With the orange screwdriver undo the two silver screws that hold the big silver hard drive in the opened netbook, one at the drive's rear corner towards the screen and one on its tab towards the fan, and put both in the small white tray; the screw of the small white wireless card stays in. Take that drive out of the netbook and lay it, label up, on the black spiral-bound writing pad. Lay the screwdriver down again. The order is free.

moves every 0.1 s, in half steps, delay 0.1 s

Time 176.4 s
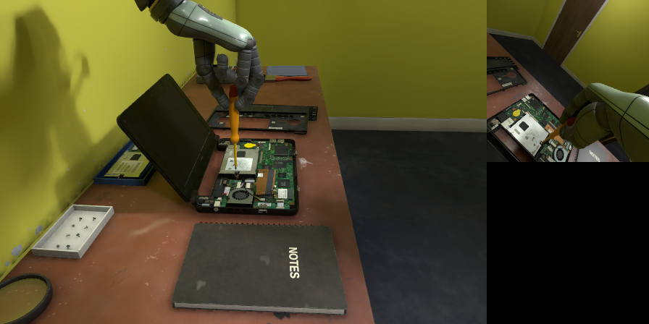C529 R493549391507600499600493505004t520545648i531566650m508569650r486552567e532459357

hold
Ri499496498
Rm499491495
hold
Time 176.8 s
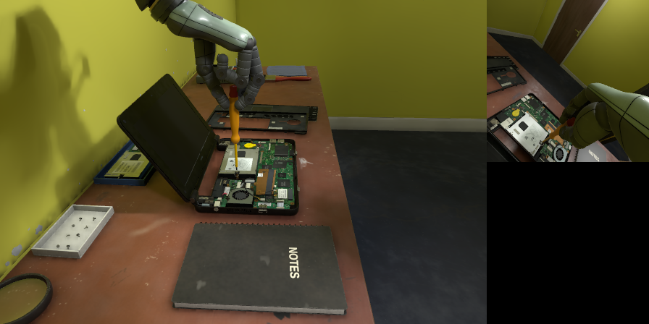C529 R493549391507600499600493505004t520544648i531566650m508569650r486552567e532459358

R500500500
R501504502
hold
Rt500512496
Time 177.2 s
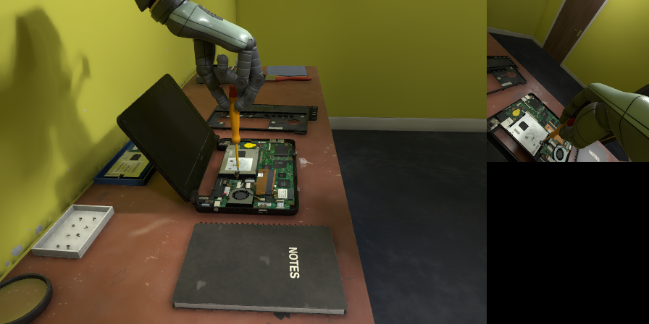C529 R493550391507600499600493506004t520544648i531566649m507568649r486552567e531458358

hold
Rt500513496m500491496
Ri498495499
Ri498495498
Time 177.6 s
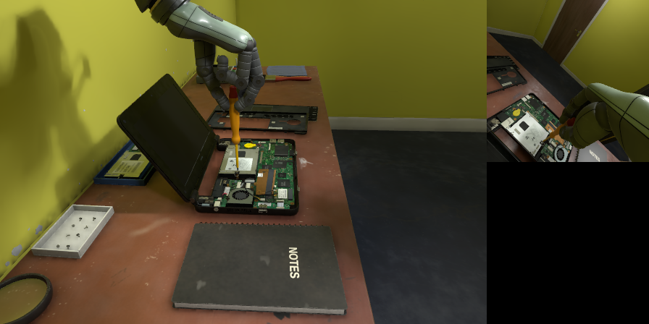C529 R493550391507600499600493506004t520544648i531566650m507569649r486552567e531457358

Rt500513495i498494498m500490495
Rt500514495
hold
hold
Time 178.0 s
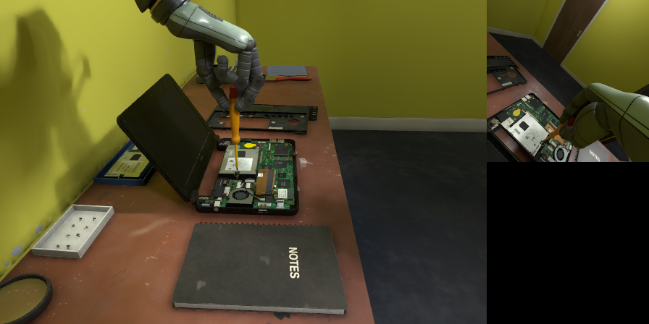C529 R493550391507600499600493506004t520544648i531566650m508569649r486552567e531457358

R499500498
R498500499
hold
hold
hold
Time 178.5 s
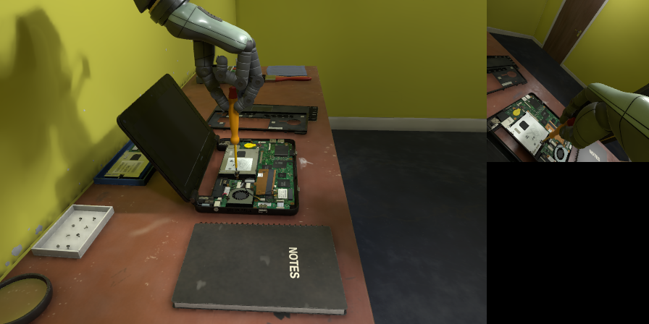C529 R493550391507600499600493506004t520545648i531566650m508569649r486552567e530456358

hold
R502500499
hold
R502500499
hold
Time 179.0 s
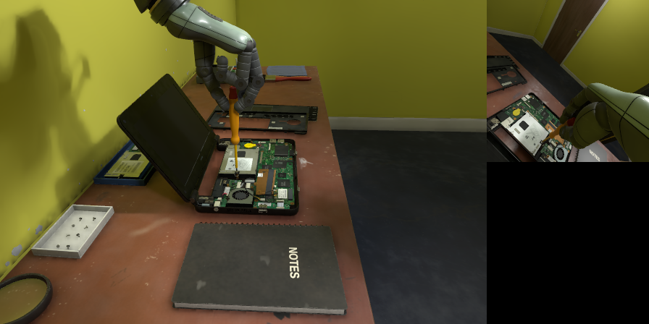C529 R493550391507600499600493506004t520545648i531566650m508569649r486552567e530457358

hold
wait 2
R500502500
R500506500
hold
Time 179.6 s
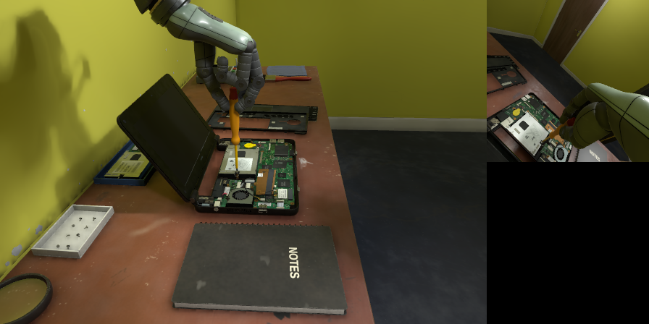C529 R493550391507600499600493506004t520545648i531566650m508569649r486552567e530457358

hold
R502504499t500516494i499493497
hold
Rm500489495
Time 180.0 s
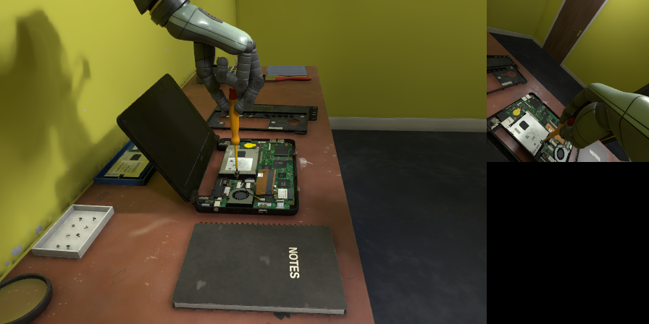C529 R493550391507600499600493505004t520545648i531566649m508569649r486552567e529456358

hold
R502504499500498500500
R500504500500488500500
R500504500500476500500
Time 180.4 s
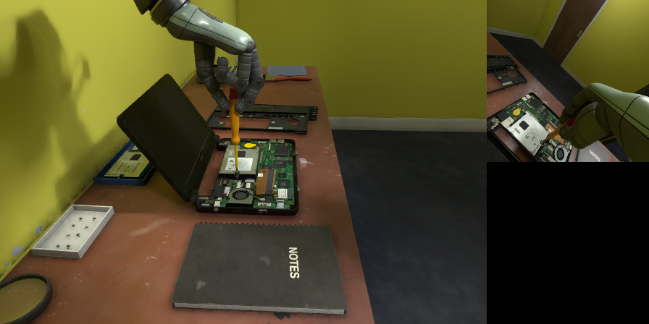C529 R493550391507600499600493507004t520545648i531566649m508569649r486552567e530456358

R501504498500464500500
R503504495500456500500
R503504495502450501500
R501504498502448501500
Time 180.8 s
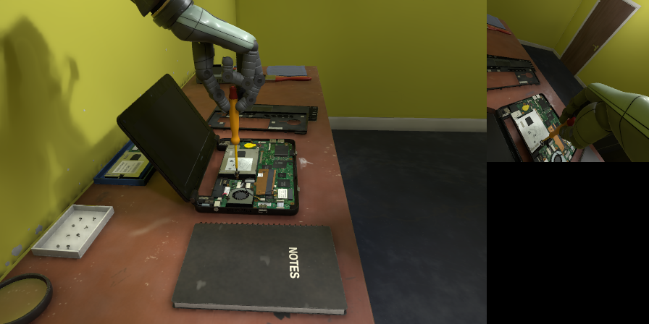C529 R493550391507600500594493535004t520545648i531566649m508569649r486552567e538467352

R501504498500446500500
R501504498500446500500
R503504495502446499500
R503504497502446499500
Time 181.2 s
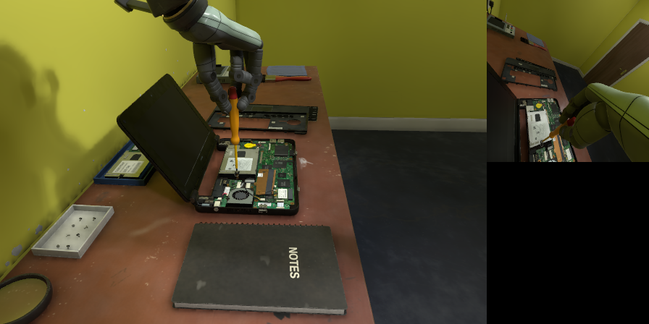C529 R493550391506600503572493569004t520545648i531566649m508569649r486552567e550479344

R503504497501444502500
R503504497501444502500
R503504497502446499500
R503504497500446500500
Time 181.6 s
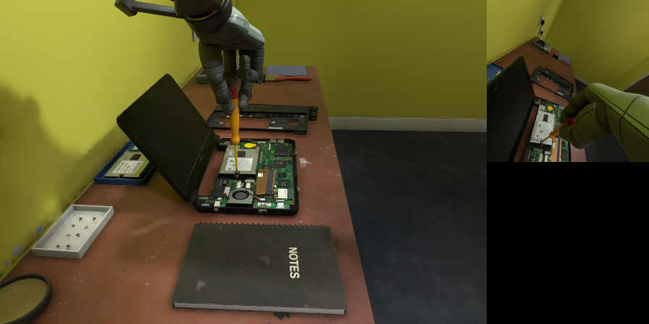C529 R493550390504600506539493592004t520545648i531566649m508569649r486552567e565488339

R504504499500446500500
R504504499501446502500
R504504499501446502500
R504504499501446502500
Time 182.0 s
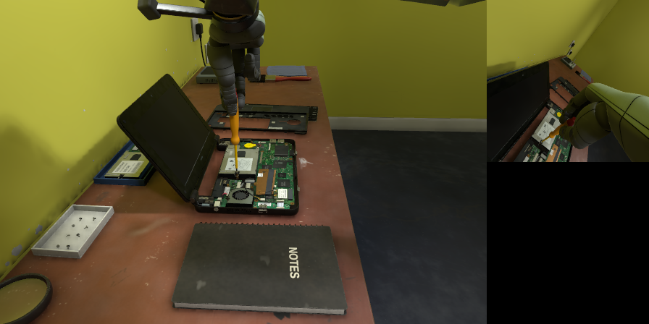C529 R494550390502600507499493600004t521545648i531566649m508569649r486552567e579493336

R504504499501446502500
R504504499500446500500
R504504499500446500500
R504504499498446501500
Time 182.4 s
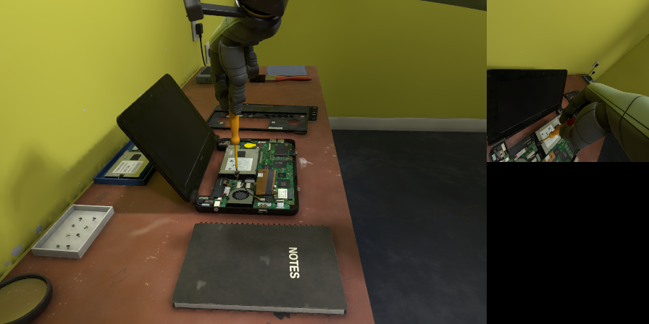C529 R494550390499600507460493591004t521545648i532566649m508569649r486552567e591496334

R504504501498446501500
R504506501501446502500
R504506499501448502500
R504504499498450501500
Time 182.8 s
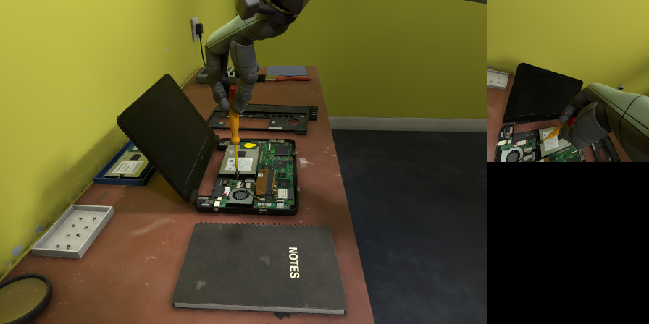C529 R494550390496600507427493568004t521545648i532566649m508569649r486552567e599497333

R504504501498452501500
R503504503498452501500
R502504501500450500500
R502504501500448500500
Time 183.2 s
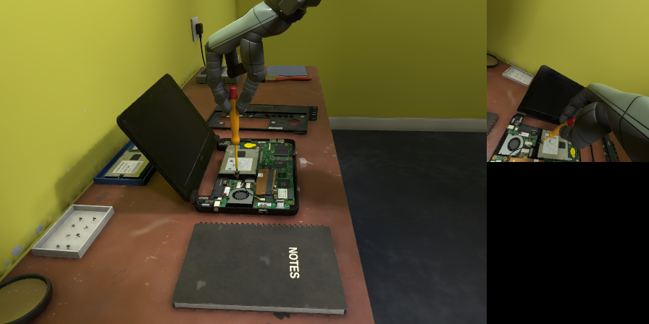C529 R495550390494600505407493537004t521545648i532566649m508569649r486552567e600497333

R502504501498448501500
R502504501498448501500
R501504502498446501500
R501504502499446498500
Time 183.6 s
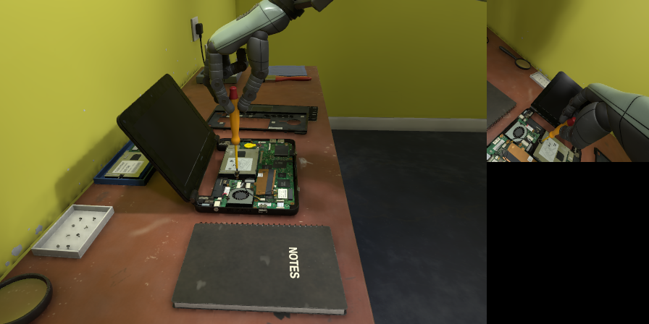C529 R495550391492600503400492499004t521545648i532566649m508569649r486552567e596496338

R501504502499446498500
R501504502498446499500
R501504502498446499500
R501504504499444498500
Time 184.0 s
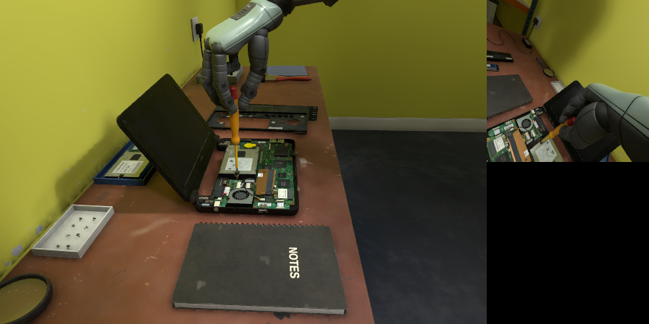C529 R495550391492600500409493460004t521545648i532566649m508569649r486552567e588494347

R501504502499444498500
R500504500498446499500
R501504502498446499500
R501504502499446498500
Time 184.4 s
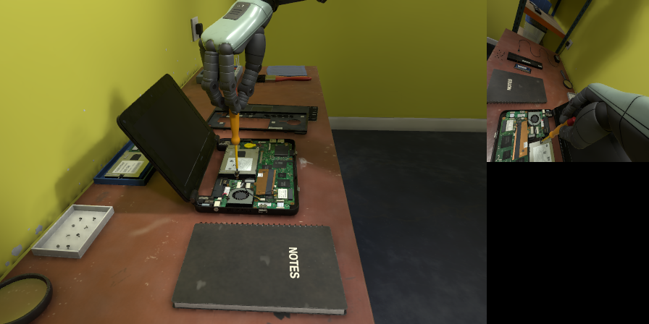C529 R495550391493600497433493427004t521545648i532566649m508569649r486552567e578489358

R498504501499446498500
R498504501499446498500
R500504500499446498500
R500504500499446498500
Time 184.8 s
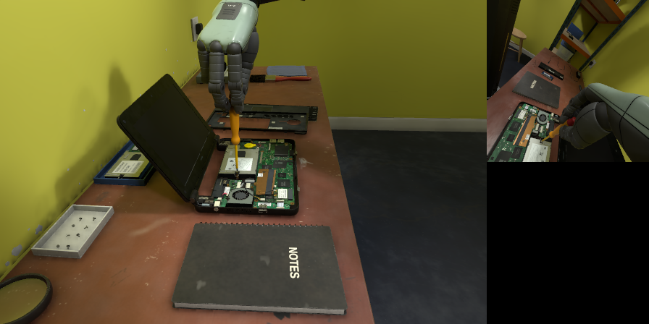C529 R494550392495600494467493406004t521545648i532566649m508569649r486552567e566481367

R498504501499444498500
R498504501501444498500
R498504499501450498500
R500502500499460498500
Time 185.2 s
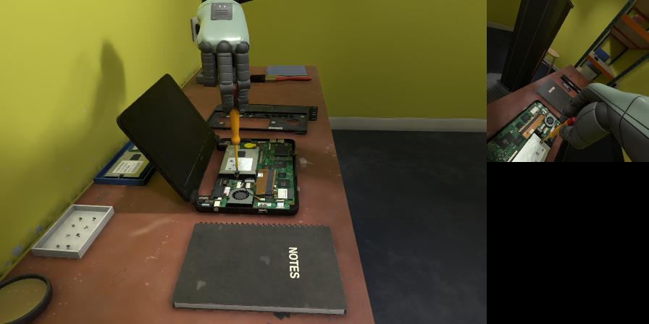C529 R494550392498600493507493400004t521545648i532566649m508569649r486552567e552469374

R502502499499472498500
R502502499502486499500
hold
hold
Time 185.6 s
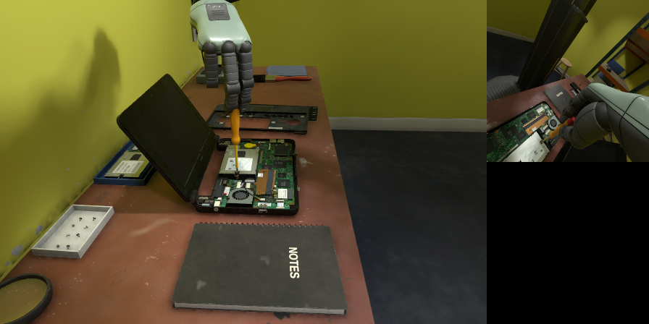C529 R494550392499600493524493403004t521545648i532566649m508569649r486552567e545461377

hold
R500498500
R498494501
R500492500500506500500
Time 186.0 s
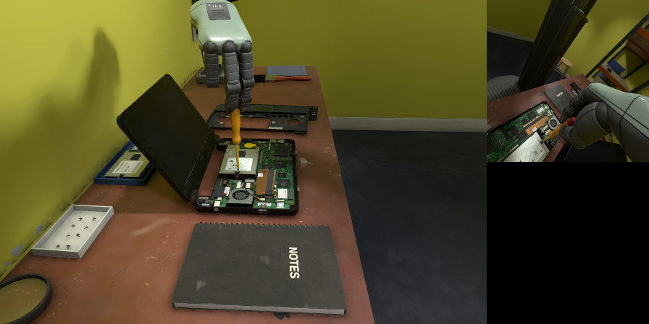C529 R494550392499600493524494403004t521545648i532566649m508569649r486552567e545462376

R502492499500514500500
R504494499500524500500
R502496499500536500500
R502500499500548500500
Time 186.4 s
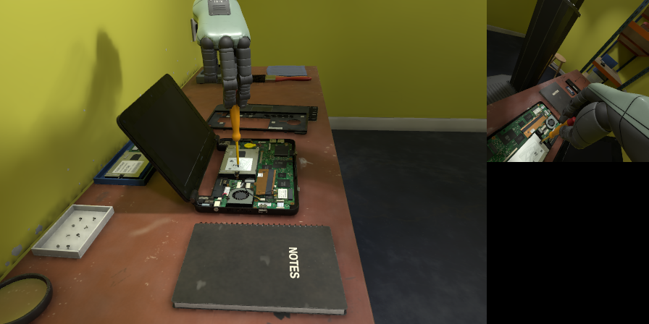C529 R494548392499600494510494401004t521545648i532566649m508569649r486552567e549467375

R502500499498556501500
R504500499498558501500
R506500498501558502500
R503500497501558502500
